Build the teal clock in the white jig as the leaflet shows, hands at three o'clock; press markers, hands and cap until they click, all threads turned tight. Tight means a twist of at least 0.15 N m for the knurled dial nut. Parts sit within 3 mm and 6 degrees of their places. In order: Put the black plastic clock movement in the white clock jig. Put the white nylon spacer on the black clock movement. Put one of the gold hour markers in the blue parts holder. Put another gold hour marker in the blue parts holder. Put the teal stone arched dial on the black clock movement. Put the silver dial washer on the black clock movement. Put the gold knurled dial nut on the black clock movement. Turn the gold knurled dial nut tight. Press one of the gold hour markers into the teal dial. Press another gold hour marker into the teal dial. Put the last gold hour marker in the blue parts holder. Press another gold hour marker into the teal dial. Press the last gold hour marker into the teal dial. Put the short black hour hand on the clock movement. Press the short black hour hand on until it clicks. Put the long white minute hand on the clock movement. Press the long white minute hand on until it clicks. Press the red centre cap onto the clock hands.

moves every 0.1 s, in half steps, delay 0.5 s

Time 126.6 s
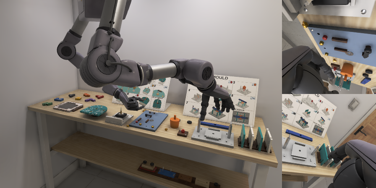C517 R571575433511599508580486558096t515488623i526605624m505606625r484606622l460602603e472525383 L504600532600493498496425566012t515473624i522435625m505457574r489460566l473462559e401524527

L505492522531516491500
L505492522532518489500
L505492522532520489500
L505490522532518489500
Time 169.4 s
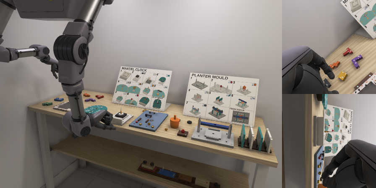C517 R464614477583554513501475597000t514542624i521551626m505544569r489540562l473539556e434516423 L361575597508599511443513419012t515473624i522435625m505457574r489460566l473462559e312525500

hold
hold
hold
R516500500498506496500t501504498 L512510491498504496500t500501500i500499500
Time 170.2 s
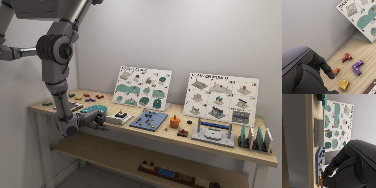C517 R459614475584554507508475597000t514542624i521551626m505544569r488541561l473539555e427516423 L365575603509599510437514423012t515473624i522435625m505457574r489460566l473462559e310525507

R570498493485534491500t500487500 L566552453484518484500
R567498486483534494500 L568556452484520484500
R561498483483534497500i500501500 L566554453484520484500
R558496481483534501500t501500500 L567554454484520484500
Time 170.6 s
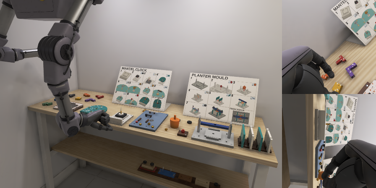C517 R468614474587549495517479596000t514537624i521556626m505544570r489541563l473538556e429519425 L372580598515599505433514427019t515477624i523430625m505457574r489460566l473462559e317529505

R554496481482534503500i500499500 L568556452484520484500
R544496477481534508500t501501501 L568556452484518484500
R537496480484534511500i500499500 L565554455484518484500
R530494481484532516500t500501500 L561550457486518485500
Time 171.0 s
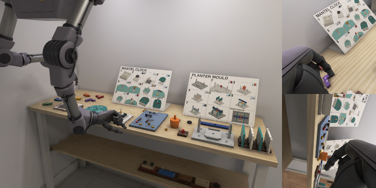C517 R482613471585543469539488591023t514521624i523572626m505544574r489540566l473538559e430522429 L387592587526596492425515436021t515478624i523429625m505457574r489460566l473462559e329533503

R523494481484528519500 L555544463489516487500
R516496481487526522500 L542536469490512489500
R510496487487524525500 L528524480492510493500
R504494493490522529500 L515512490
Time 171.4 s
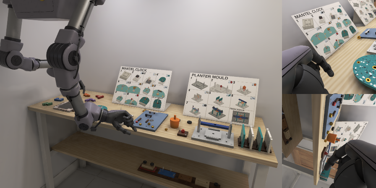C517 R493612466572541444561502579022t515521624i523572626m505544574r489540566l473538559e432524431 L402604576535590476418517445021t515479624i523429625m505457574r489460566l473462559e341537506

R498494496491520530500
R493494500494518534500
R487496506496516535500
R483494513499512537500
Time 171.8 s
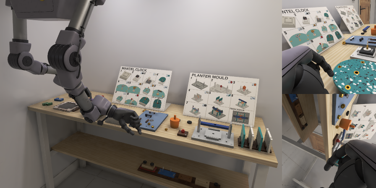C517 R497612461552543426574520564021t515522624i523571626m505544574r489540566l473538559e432524432 L413613568540584465414521453021t515479624i523429625m505457574r489460566l473462559e349538511

R480494518502510536500
R477494523503508537500
R474496528506504536500
R470494534509502536500
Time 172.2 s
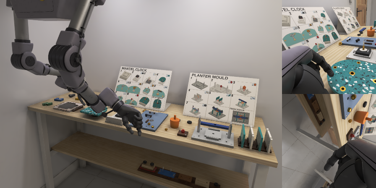C517 R495611460530549418575541552021t515522624i523571626m505544574r489540566l473538559e432525434 L414613567540584464414522454021t515479624i523429625m505457574r489460566l473462559e350538511

R470494538511502537500
R470496543513500536500
R470496545514498534500
R468496549517496534500
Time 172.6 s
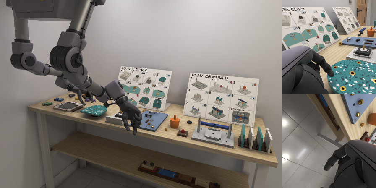C517 R490610464511556418564560548021t515522624i523571626m505544574r489540566l473538559e432526435 L414613568540584464414521454021t515479624i523429625m505457574r489460566l473462559e350538511

R468494553518494532500
R467496555519494530500
R467496559522494530500
R468496560525494529500
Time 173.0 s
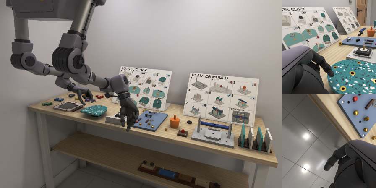C517 R483609473495563423547570554021t515522624i523571626m505544574r489540566l473538559e434528438 L414613568540584464414521454021t515479624i523429625m505457574r489460566l473462559e350538511

R470496561525492529500
R471496564526492527500
R471496567528492524500
R470496569531492523500
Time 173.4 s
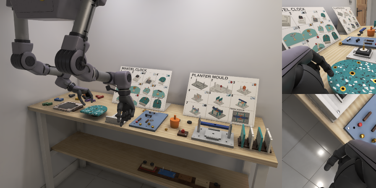C517 R475609485483571432527570566021t515522624i523571626m505544574r489540566l473538559e435529441 L414613568540584464414521454021t515479624i523429625m505457574r489460566l473462559e350538511

R470498569531490523500
R473498568530490520500
R474498571531492519500
R477498570534492518500
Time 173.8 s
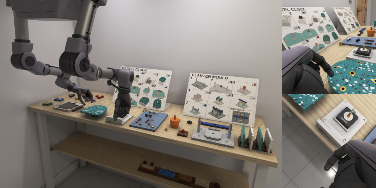C517 R467608501471579446506558581021t515522624i523571626m505544574r489540566l473538559e438532445 L414613568540584464414521454021t515479624i523429625m505457574r489460566l473462559e350538511

R478498568535492516500
R479500569535494516500
R477504570533494515500
R479514569535494512500
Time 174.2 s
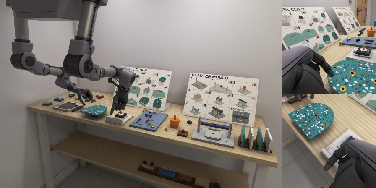C517 R461607515463584459493541591021t515522624i523571626m505544574r489540566l473538559e440534449 L414613568540584464414521454021t515479624i523429625m505457574r489460566l473462559e350538511

R480522568535494512500
R485526561535494512500
R488524558533496508500
R492520544525498506500
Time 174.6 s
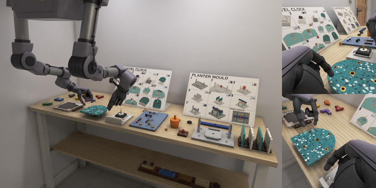C517 R455607531455586478484516597021t515522624i523571626m505544574r489540566l473538559e443536455 L414613568540584464414521454021t515479624i523429625m505457574r489460566l473462559e350538511

R494516529517500506500
R498510515510500503500
hold
R500500500
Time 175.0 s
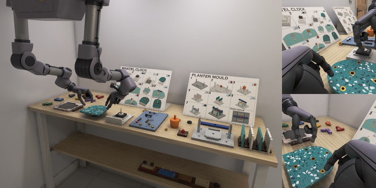C517 R451611546448585498478489597021t515522624i523571626m505544574r489540566l473538559e448538462 L414613568540584464414521454021t515479624i523429625m505457574r489460566l473462559e350538511

hold
hold
hold
R497514501 L503516499
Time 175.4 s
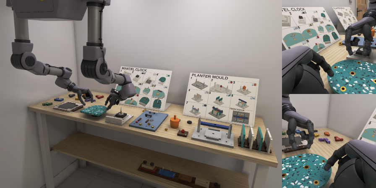C517 R450613552446584506478478595021t515522624i523571626m505544574r489540566l473538559e450538466 L414613568540584464414521454021t515479624i523429625m505457574r489460566l473462559e350538511

R493528503 L505528496
R492526505501500498500 L509526496
R490518505 L510518495
R490510505 L511510493
R489504507 L510504495500500500500
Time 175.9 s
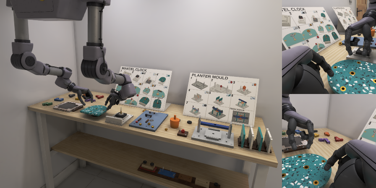C517 R450614551446584506478478595021t515522624i523571626m505544574r489540566l473538559e451538466 L414614568540584464414521454021t515479624i523429625m505457574r489460566l473462559e350538512

R488502504 L512502496
R486502503 L510502495
L508500495t500499500
R493502500
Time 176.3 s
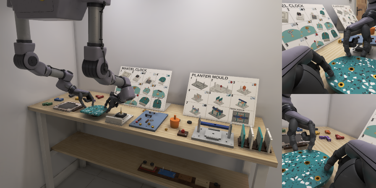C517 R448619552446584507477478595021t515522624i523571626m505544574r489540566l473538559e450538469 L416619566540584464414522454021t515479624i523429625m505457574r489460566l473462559e353538513

Rt502503500 Lt502496500
Rt503504501
R496500500 Lt503495500
R496492500t504505500 L502492497
